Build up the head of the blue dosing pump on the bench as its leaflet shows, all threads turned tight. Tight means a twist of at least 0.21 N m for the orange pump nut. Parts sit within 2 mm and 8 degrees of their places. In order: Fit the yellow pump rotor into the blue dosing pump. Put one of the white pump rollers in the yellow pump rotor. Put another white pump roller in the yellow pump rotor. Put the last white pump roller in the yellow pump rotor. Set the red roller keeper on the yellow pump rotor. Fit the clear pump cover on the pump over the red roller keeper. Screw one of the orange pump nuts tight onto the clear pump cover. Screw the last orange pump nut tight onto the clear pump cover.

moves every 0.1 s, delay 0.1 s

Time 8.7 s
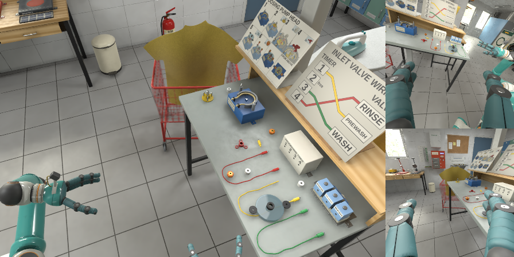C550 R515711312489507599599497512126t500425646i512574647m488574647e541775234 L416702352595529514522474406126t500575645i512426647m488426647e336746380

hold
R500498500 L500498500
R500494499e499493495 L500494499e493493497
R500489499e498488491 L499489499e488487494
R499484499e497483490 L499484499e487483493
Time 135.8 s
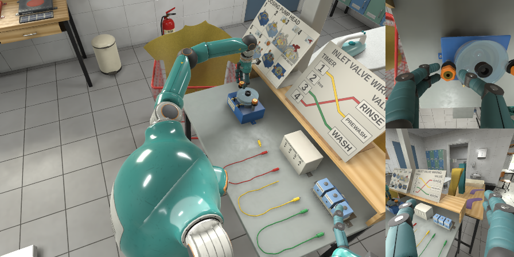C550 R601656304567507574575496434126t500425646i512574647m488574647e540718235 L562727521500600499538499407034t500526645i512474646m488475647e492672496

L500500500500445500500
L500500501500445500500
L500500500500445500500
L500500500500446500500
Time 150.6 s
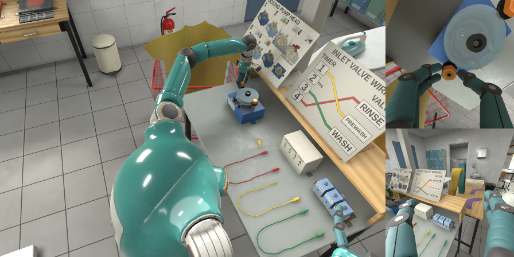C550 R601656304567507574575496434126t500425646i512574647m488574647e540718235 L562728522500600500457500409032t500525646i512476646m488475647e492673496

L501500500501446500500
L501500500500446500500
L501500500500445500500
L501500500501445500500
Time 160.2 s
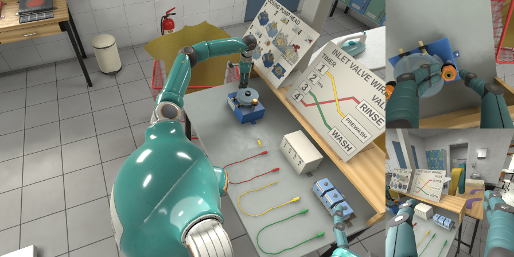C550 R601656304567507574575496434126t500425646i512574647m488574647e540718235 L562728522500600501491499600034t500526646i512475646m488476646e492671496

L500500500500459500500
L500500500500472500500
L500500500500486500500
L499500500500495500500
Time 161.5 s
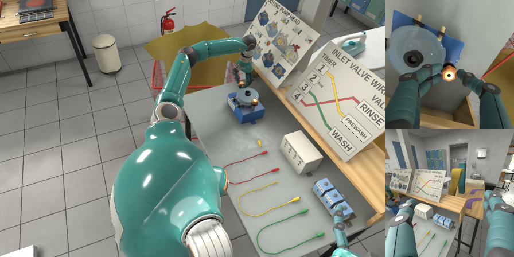C550 R601656304567507574575496434126t500425646i512574647m488574647e540718235 L562728522500600500434499575025t500521646i512479646m488479646e492671496

L500500500500502500500t500495500i500504500m500500501
L500500500500502500500t500499500i500499500m500501500
L500500500500504500500t500489496i500507498m500509497
L500500500500509500500t500479490i500515494m500518493
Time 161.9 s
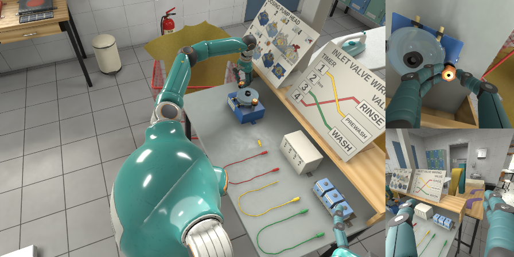C550 R601656304567507574575496434126t500425646i512574647m488574647e540718235 L562728522500600500436499577021t500518646i512481647m488480647e492671496

L500500500499515500500t500472485i500522491m500524490
L501500500499524500500i500519492
L501499500500533500500t500473486m500524490
L502499500500542500500t500478489i500514494m500520492e502497499
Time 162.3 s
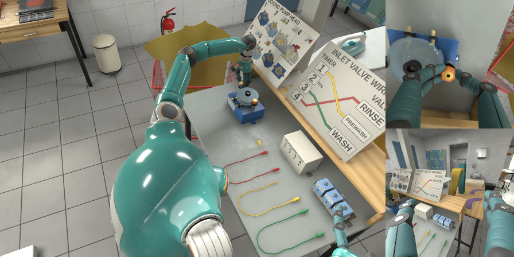C550 R601656304567507574575496434126t500425646i512574647m488574647e540718235 L562728522499600500461500592016t500516645i512485645m488481646e492671496

L502499499499549500500i500514495
L502499499499551500500t500481491i500511496m500518493
L501499499500551500500t500478489i500514495m500520492
L501499498500552500500t500475487i500516493m500522491
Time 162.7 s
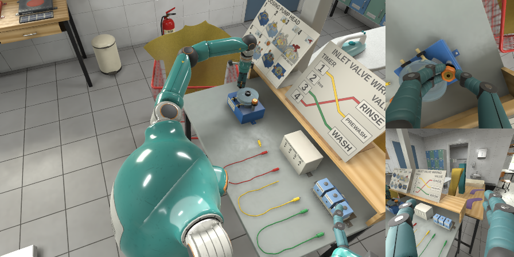C550 R601656304567507574575496434126t500425646i512574647m488574647e540718235 L562728522499600500532500595016t500516645i512485645m488481646e493671495

L501499498499552500500t500473486i500518493m500524490
L501499498499551500500
L500499498499551500500
L500499497499552500500
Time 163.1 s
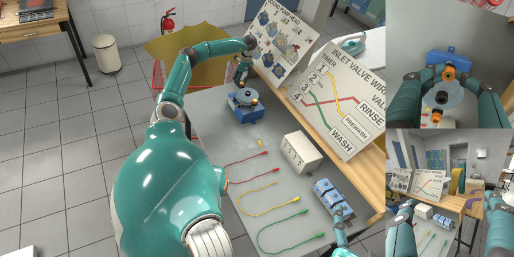C550 R601656304567507574575496434126t500425646i512574647m488574647e540718235 L562728522500600500589500545015t500516645i512485646m488481646e493672496

L500499497499552500500
L499499497499551500500
L499499498500551500500
L498499498500551500500e497496500
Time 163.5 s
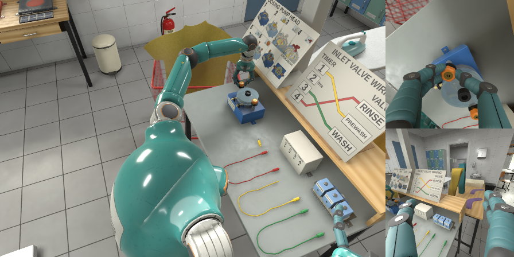C550 R601656304567507574575496434126t500425646i512574647m488574647e540718235 L563728522500600500595500470015t500516645i512485646m488481646e493673496

L498499498499551500500
L498499499499552501500
L498499499499552501500
L497499499499551500500
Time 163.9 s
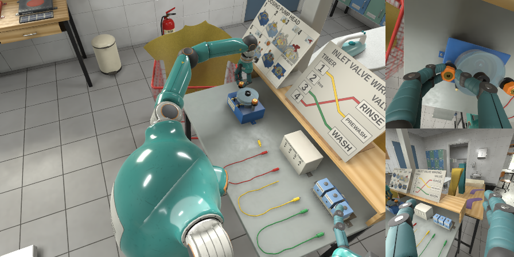C550 R601656304567507574575496434126t500425646i512574647m488574647e540718235 L563728521500600500546500411015t500516645i512485646m488482646e493672496

L497499500500550500500
L497499500500544500500
L497499501500535500500
L498499501499524501500
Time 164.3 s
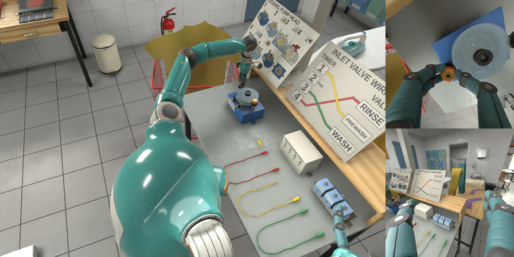C550 R601656304567507574575496434126t500425646i512574647m488574647e540718235 L562728521500600500480500402015t500516645i512485646m488482646e492673496

L497499501500516501500
L498499502500508500500
L497499502500503500500
hold
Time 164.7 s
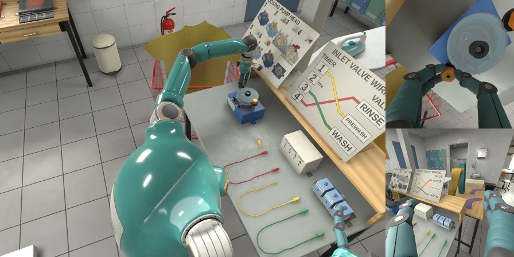C550 R601656304567507574575496434126t500425646i512574647m488574647e540718235 L563728521500600500461500408015t500516645i512486646m488482646e492673496

hold
L497498502t500486494i500509497m500513496
Lt500499500i500501500m500501500
Lt500501500i500499500m500499500
L497497502t500502500i500497500m500497500
L498495501t500503499i500497499m500496499
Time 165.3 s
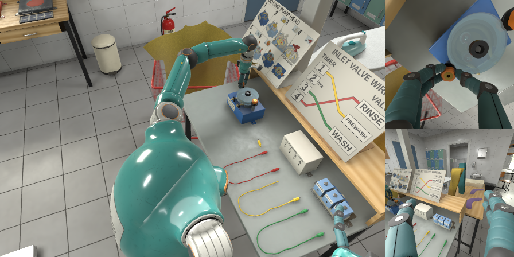C550 R601656304567507574575496434126t500425646i512574647m488574647e540718235 L562728521500600500460500408018t500518646i512484646m488481647e492673496

L498491500t500508500i500491500m500492500
L494485497500499500500t500518500i500481500m500485500
L489481492499498499500t500519500i500478500m500485500
L485481489498493495500t500513500i500486500
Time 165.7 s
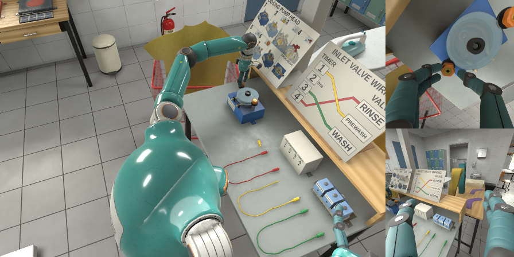C550 R601656304566507574575496434126t500425646i512574647m488574647e540718235 L561724521500600500461500408036t500527645i512475646m488473647e491672496

L484484489497488492500i500495500
L484487490497486490500t500501500
L486488490497485489500
L486489490498484489500
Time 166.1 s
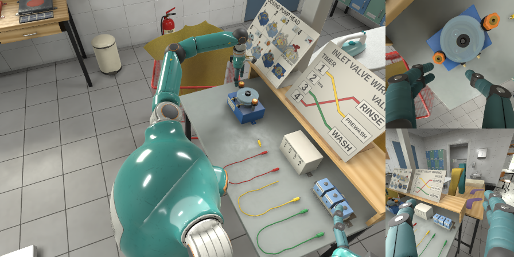C550 R601656304566507574575496434126t500425646i512574647m488574647e540718235 L555716516511599498475501403060t500539645i512462646m488462646e477667497

L486489489498485489500
L486490489499485488500
L486490490500485488500
L486489490500485489500
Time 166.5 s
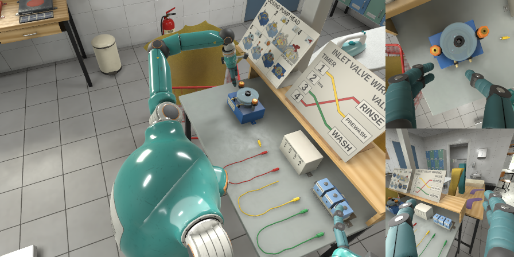C550 R601656304566507574575496434126t500425646i512574647m488574647e540718235 L549712511528596500499501400060t500539645i512462646m488462646e460661494

L486490489501485489500
L486490489502485489500
L486490489502486489500e468490482
L485490488502488491500
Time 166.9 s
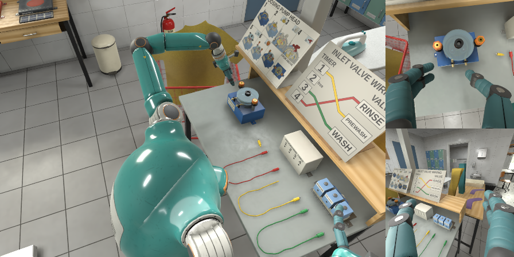C550 R601656304567507574575496434126t500425646i512574647m488574647e540718235 L543707507543590510522501402060t500539645i512462646m488462646e444654487

L486490488502490493500
L489492491501494496500
L493494495
L497497498
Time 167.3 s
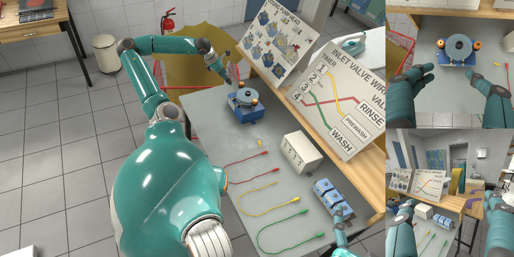C550 R601656304567507574575496434126t500425646i512574647m488574647e540718235 L537703502551584520536500407060t500539645i512462646m488462646e434651480

L498499499
hold
hold
hold
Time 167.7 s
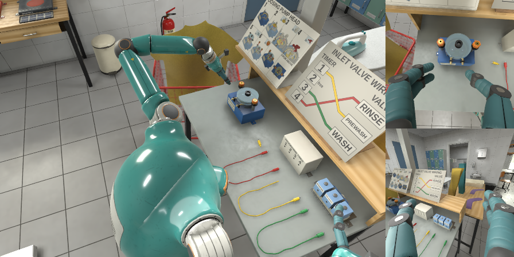C550 R601656304567507574575496434126t500425646i512574647m488574647e540718235 L536702502551584519536500407060t500539645i512462646m488462646e433651480

hold
hold
hold
hold
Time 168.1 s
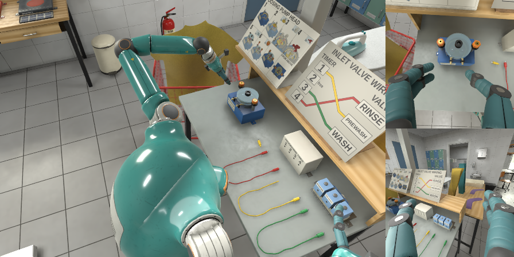C550 R601656304567507574575496434126t500425646i512574647m488574647e540718235 L536702502551584519536500407060t500539645i512462646m488462646e433651480

hold
hold
hold
hold
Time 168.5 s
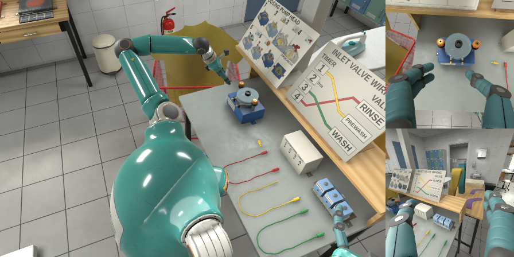C550 R601656304567507574575496434126t500425646i512574647m488574647e540718235 L536702502551584519536500407060t500539645i512462646m488462646e433651480

done
